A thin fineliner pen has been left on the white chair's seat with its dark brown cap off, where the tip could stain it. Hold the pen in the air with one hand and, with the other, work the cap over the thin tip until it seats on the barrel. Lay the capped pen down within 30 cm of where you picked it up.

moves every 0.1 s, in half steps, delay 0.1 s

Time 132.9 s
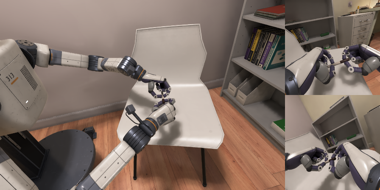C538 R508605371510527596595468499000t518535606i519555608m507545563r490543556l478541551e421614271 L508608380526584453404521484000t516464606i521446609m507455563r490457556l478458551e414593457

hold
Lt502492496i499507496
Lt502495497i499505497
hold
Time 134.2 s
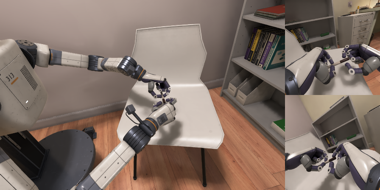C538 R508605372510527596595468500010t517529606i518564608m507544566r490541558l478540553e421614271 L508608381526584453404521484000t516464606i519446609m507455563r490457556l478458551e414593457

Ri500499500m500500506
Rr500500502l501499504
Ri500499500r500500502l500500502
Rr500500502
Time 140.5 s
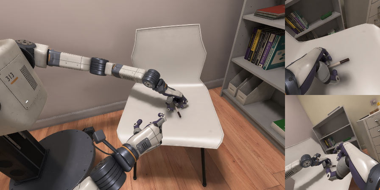C538 R492595339510527596595468499040t515509617i515585618m507543574r490540566l479539559e401600242 L526640392508596475402502478023t518481606i517428608m507457574r490460566l479461560e425589438

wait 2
Lt498500500
hold
L500500500t497503501i499497500
L498496500t498504501
L494488500t498504501
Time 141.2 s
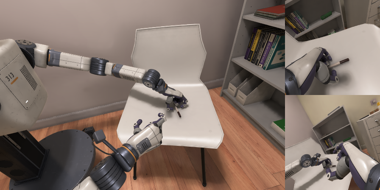C538 R492595339510527596595468499040t515509617i515585618m507543574r490540566l479539559e401600242 L526640392508596475402502478023t515481606i517428608m507457574r490460566l479461560e425589438

L492478502t500502501i500499500
L488466500t501507508i499491507
L482454500t501505506
L472440498e496482536
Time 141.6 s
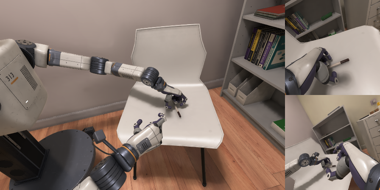C538 R492595339510527596595468499040t515509617i515585618m507543574r490540566l479539559e401600242 L525636392508596475402502478031t514486609i516423610m507457574r490460566l479461560e424589441

L466430496t501501501e496478540
L462426494
L458426494
L460426496
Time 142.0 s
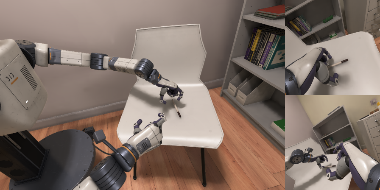C538 R492595339510527596595468499040t515509617i515585618m507543574r490540566l479539559e401600242 L518623391508596475402503478038t515490614i515417615m507457574r490460566l479461560e423585448

L464434496
L472450496
L480464496
L488480498
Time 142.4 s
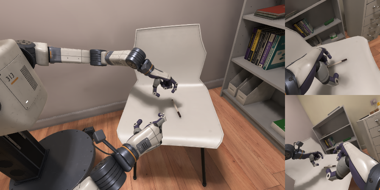C538 R492595339510527596595468499040t515509617i515585618m507543574r490540566l479539559e401600242 L511610390509596475402503478038t516490614i515417615m507457574r490460566l479461560e422582453

hold
hold
hold
hold
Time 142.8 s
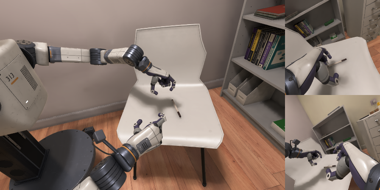C538 R492595339510527596595468499040t515509617i515585618m507543574r490540566l479539559e401600242 L509607390508596475402503478038t516490614i515417615m507457574r490460566l479461560e422581453

hold
hold
hold
hold
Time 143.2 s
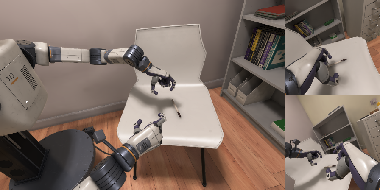C538 R492595339510527596595468499040t515509617i515585618m507543574r490540566l479539559e401600242 L510608390508596475402503478038t516490614i515417615m507457574r490460566l479461560e422581453

hold
hold
hold
hold
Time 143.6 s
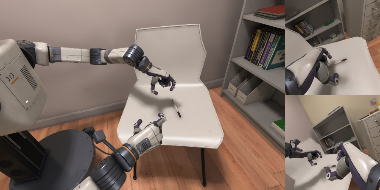C538 R492595339510527596595468499040t515509617i515585618m507543574r490540566l479539559e401600242 L510608390508596475402502478038t516490614i515417615m507457574r490460566l479461560e422581453

done
